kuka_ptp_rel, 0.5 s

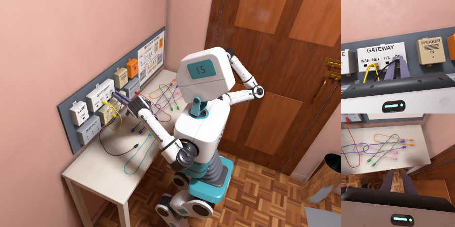R joints 97 134 -50 125 -71 99 12, 198 -530 231, 49 -13 -86, -26 -97 0, 31. L joints 119 -13 -138 104 -164 108 143, 579 -16 269, 92 3 39, 2 -100 1, 12. Torso joints 247. Base. Camera -147 877 1117, 29 -70 -66, -90 -43 6

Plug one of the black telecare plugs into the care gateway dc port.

R: PTP_REL {A1 0.30, A2 0.41, A3 0.22, A4 0.07, A5 0.28, A6 0.20, A7 -0.25}
L: PTP_REL {A1 1.26, A2 -0.51, A3 0.36, A4 2.18, A5 1.24, A6 1.65, A7 0.64}
L: GRIP(0.0)
SET_base({forward 0.3, left 0.0, turn_left -0.01})
